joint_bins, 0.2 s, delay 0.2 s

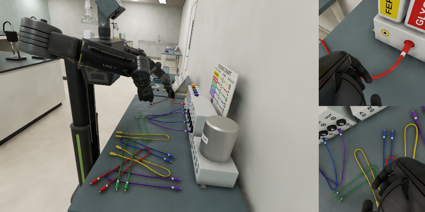R joints 26 111 -33 129 139 -57 73, 328 -253 364, -24 92 -32, 43 -19 -88, 11, tips 14 23 91, 15 56 92, 5 37 62, -8 34 55, -18 33 50. L joints 60 74 -94 88 66 -34 98, 491 426 77, 14 -54 -83, -51 -76 41, 11, tips 14 -23 90, 14 -56 92, 5 -37 62, -8 -34 55, -18 -33 50. Torso joints 872. Base. Camera 405 -978 628, -1 91 -41, 99 6 9

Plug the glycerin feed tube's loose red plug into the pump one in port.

128 128 128 128 128 128 128 34 128 128 128 128 128 128 128 128 128 128 128 128 128 128 128 126 135 128 129 150 138 80 36 128 128 128 128 128 128 128 128 128 128 128 128 128 128 128 128 128 128 128
